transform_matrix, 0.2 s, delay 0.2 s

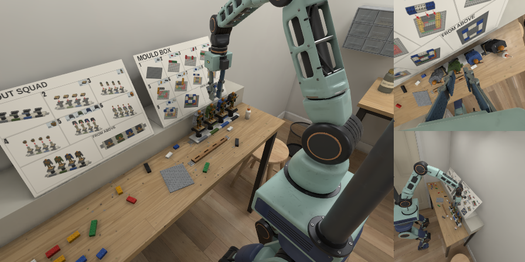R 524 -96 189, 0 1 -100, -14 -99 -1, 27. Base. Camera -67 512 635, 60 -51 -61, -64 -77 1
matrix: 0.990 -0.142 -0.003 0.524 -0.142 -0.990 0.013 -0.096 -0.005 -0.013 -1.000 0.189; gripper: 0.027
base: 0.000 0.000 0.000

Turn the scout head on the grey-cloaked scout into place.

matrix: 0.867 -0.498 -0.004 0.513 -0.498 -0.867 0.009 -0.002 -0.008 -0.006 -1.000 0.186
